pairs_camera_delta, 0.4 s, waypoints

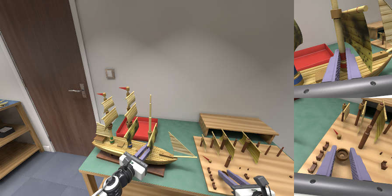R 391 379 557, -3 11 99, 100 -3 3, 34. L 14 267 616, 54 -26 80, 84 22 -50, 15. Base. Camera 624, 0 -92 -40

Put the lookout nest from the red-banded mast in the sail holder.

R: position x=+0 y=+7 z=+4 rotation rx=+0.0 ry=+0.1 rz=+0.3 grip=-10 | L: position x=+0 y=+0 z=-1 rotation rx=+0.0 ry=-0.1 rz=+0.5 grip=-15 | base forward=+0 left=+0 turn_left=-0.1
